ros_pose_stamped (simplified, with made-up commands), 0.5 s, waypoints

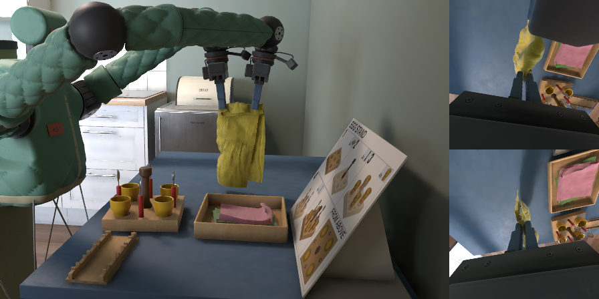R 812 -37 274, -14 -2 -99, 13 -99 0, 7. L 717 -49 274, 13 2 -99, 13 -99 0, 8. Base. Camera 994 -1276 419, -21 95 -22, 98 22 2
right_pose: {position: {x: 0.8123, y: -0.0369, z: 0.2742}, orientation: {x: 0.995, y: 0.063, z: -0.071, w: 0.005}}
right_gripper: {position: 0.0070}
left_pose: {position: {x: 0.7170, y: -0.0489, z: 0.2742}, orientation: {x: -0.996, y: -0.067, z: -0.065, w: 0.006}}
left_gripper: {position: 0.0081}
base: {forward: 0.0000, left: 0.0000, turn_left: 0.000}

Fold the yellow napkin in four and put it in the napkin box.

right_pose: {position: {x: 0.8266, y: -0.0761, z: 0.2943}, orientation: {x: 0.995, y: 0.063, z: -0.071, w: 0.006}}
right_gripper: {position: 0.0042}
left_pose: {position: {x: 0.7308, y: -0.0887, z: 0.2936}, orientation: {x: -0.995, y: -0.067, z: -0.069, w: 0.006}}
left_gripper: {position: 0.0068}
base: {forward: 0.0000, left: 0.0001, turn_left: 0.001}
